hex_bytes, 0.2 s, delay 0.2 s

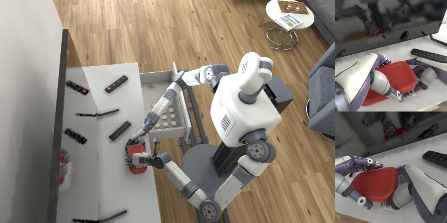R -107 1322 531, 9 50 -86, -100 5 -8, 75, tips 15 3 124, 23 91 125, 6 94 125, -10 40 66, -22 39 59. L -102 1284 499, -21 86 47, 97 13 20, 96, tips 15 11 123, 21 -103 125, 4 -104 125, -12 -103 121, -28 -104 102. Base. Camera 1568, 5 85 53, 100 -6 0

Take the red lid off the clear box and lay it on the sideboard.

80080080080080080067E8118F97FD7F979080B7FF7988018007FF7DA80A7FF7E780080080080080080025580277882180181B8118017FE80C8017F980C7FA82E826800800800
